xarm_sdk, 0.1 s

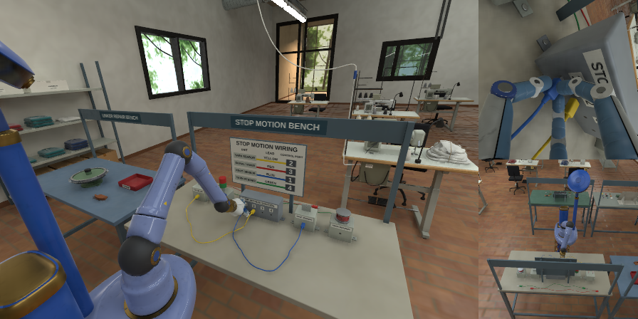R 661 -51 911, 80 -5 -60, 26 -87 41, 13, tips 0 -18 144, 6 3 140, -17 10 145. Base. Camera -237 -474 1604, 84 40 -37, 42 -91 -5
arm.set_servo_cartesian([661.3, -51.0, 910.7, 145.6, -43.1, 41.6])
arm.set_gripper_position(80)
arm.move_thumb(0.0, -18.0, 144.4)
arm.move_index(6.0, 2.6, 140.1)
arm.move_middle(-16.7, 10.0, 145.0)
base.move(0.0, 0.0, 0.0)

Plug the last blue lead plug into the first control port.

arm.set_servo_cartesian([657.8, -51.2, 911.4, 145.6, -43.1, 41.6])
arm.move_thumb(0.0, -17.0, 144.4)
arm.move_index(6.0, 2.8, 140.1)
arm.move_middle(-16.0, 9.5, 145.0)
base.move(-0.2, 0.0, 0.0)
